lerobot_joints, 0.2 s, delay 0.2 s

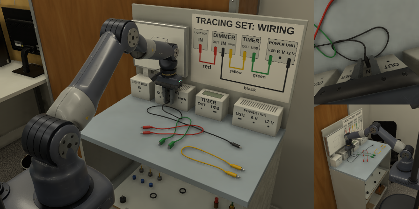R joints -4 65 45 0 70 3, 682 41 46, 0 0 -100, 0 100 0, 21. Torso joints 534. Base. Camera -305 -578 663, 72 50 -48, 55 -83 -3
{"j1.pos": -3.7, "j2.pos": 64.6, "j3.pos": 45.4, "j4.pos": 0.2, "j5.pos": 69.7, "j6.pos": 3.4, "grip.pos": 19, "t1.pos": 534.3, "forward.pos": 0.0, "left.pos": 0.0, "turn_left.pos": 0.0}

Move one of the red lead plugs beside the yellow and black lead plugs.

{"j1.pos": -3.7, "j2.pos": 63.5, "j3.pos": 46.2, "j4.pos": 0.2, "j5.pos": 70.0, "j6.pos": 3.0, "grip.pos": 23, "t1.pos": 534.4, "forward.pos": 0.0, "left.pos": 0.0, "turn_left.pos": 0.0}
